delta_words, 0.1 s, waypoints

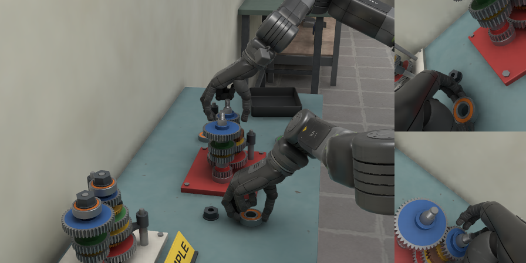R 59 470 1115, 0 100 0, -97 0 23, 62, tips 15 8 125, 24 85 125, 6 86 125, -10 40 66, -21 39 60. L 96 596 894, 0 100 0, 97 0 -22, 38, tips 16 -20 124, 23 -73 125, 6 -73 125, -11 -43 56, -22 -42 51. Base. Camera 1435, -1 42 91, 100 2 0

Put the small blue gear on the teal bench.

R right 0 tipaway 0 open 1t500499499i500500500m500500500r500500500l500500500 L down 4 tipaway 0 close 15t504457483i498522494m499521492r500500500l500500500 B500500500
